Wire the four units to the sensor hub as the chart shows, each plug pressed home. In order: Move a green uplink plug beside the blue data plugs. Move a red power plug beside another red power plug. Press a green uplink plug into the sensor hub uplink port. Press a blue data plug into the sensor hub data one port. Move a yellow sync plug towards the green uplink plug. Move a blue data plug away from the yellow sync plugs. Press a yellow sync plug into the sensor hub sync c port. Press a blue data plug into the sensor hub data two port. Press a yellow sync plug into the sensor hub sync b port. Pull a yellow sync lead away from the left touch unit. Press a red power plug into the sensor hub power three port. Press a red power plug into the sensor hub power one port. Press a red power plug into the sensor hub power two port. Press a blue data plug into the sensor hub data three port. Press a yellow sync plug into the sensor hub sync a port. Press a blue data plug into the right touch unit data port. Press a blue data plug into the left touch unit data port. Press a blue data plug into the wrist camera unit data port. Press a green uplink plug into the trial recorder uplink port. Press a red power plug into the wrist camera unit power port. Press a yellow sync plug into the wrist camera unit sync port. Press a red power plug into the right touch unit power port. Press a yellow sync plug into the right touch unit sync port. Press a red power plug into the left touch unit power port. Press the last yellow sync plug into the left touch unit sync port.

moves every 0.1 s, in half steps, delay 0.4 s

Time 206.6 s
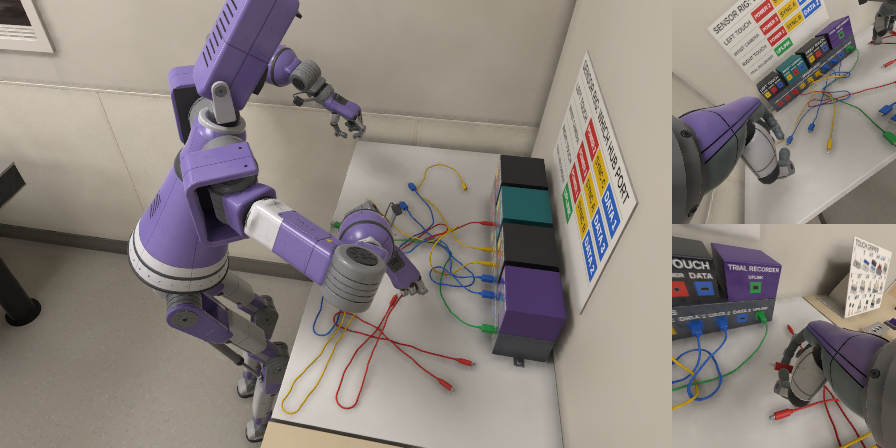C544 R533736448528595515548500412000t518536606i521556607m507545563r490543556e495664395 L500711567517598493408519535007t517469606i518437608m506457574r490460566e406663619

hold
B501500503
B505499512
B510498526
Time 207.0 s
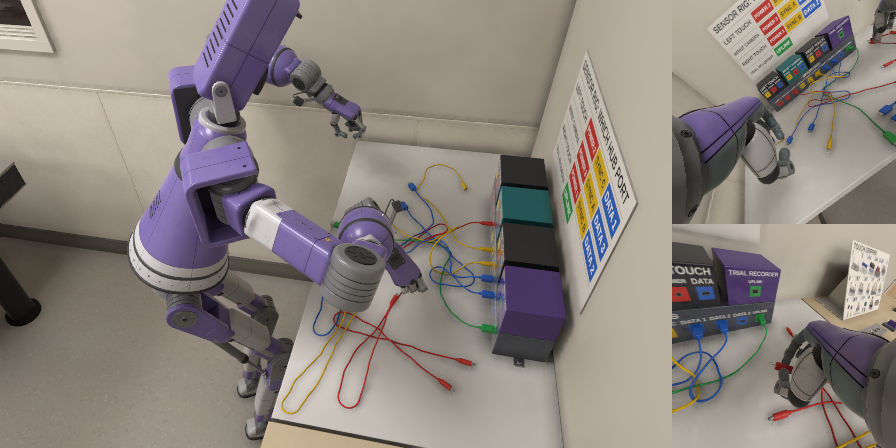C544 R533736448528595515548500412001t518535606i520556607m507545562r490544555e495664395 L500710567517598493408519535007t517469606i518437608m506457574r490460566e406663619

B516496541
B521495555
B525495565
B528495571
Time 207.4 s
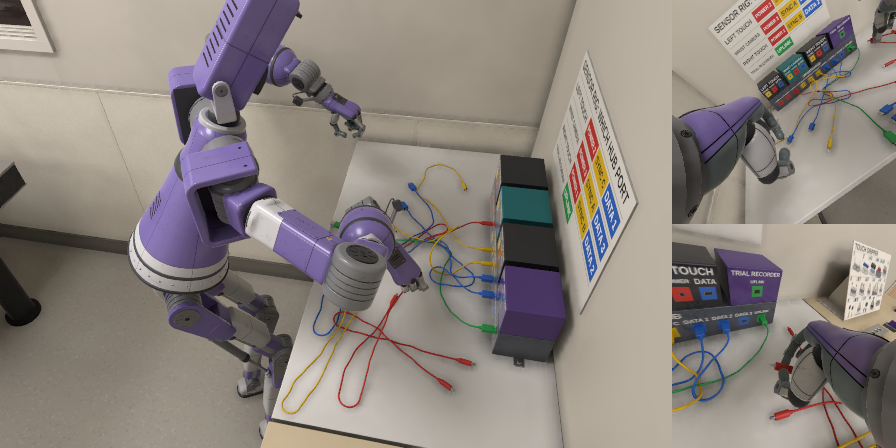C544 R535735450528595516550500413000t518535606i521556607m507545562r490544555e500664398 L499710569518598493407519533007t517469606i518437608m506457574r490460566e403663619

B529495575
B529495577
B528495573
B526495566
